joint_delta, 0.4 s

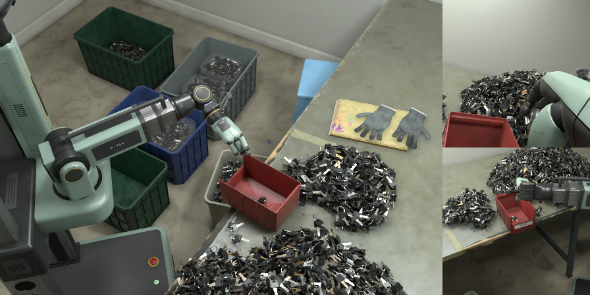R joints -14 94 35 32 -65 -82 98, 605 -55 221, 36 -37 -86, 16 -88 45, 29, tips 16 16 107, 16 78 108, 6 43 74, -10 40 66. Torso joints 579. Camera 366 -1131 1513, 10 65 -75, 98 -20 -5

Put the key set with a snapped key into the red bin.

R496501499499490496499500t499501500i500500500m500500500r500500500
